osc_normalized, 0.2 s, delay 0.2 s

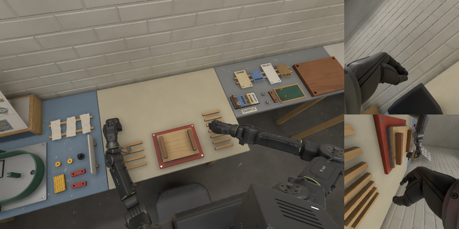R 464 -208 927, 79 0 -61, 0 100 0, 22, tips 12 16 104, 13 63 105, 6 37 62, -8 34 55, -18 32 50. L 608 310 914, 90 -6 -43, -43 4 -90, 0, tips 13 -33 105, 20 -42 105, 6 -42 105, -8 -34 55, -18 -33 50. Base. Camera 192 146 1830, 38 -15 -91, -26 -96 5

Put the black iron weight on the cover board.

[0.000, 0.000, 0.000, 0.000, 0.000, 0.000, 0.45, 0.000, 0.000, 0.000, 0.000, 0.000, 0.000, 0.000, 0.000, 0.000, 0.000, 0.000, 0.000, 0.000, 0.000, 0.000, 0.048, -0.008, 0.006, -0.001, 0.201, -0.014, 0.38, 0.000, 0.019, 0.000, -0.003, -0.023, 0.000, 0.000, -0.017, 0.000, 0.000, 0.000, 0.000, 0.000, 0.000, 0.000, 0.000, 0.000, 0.000]
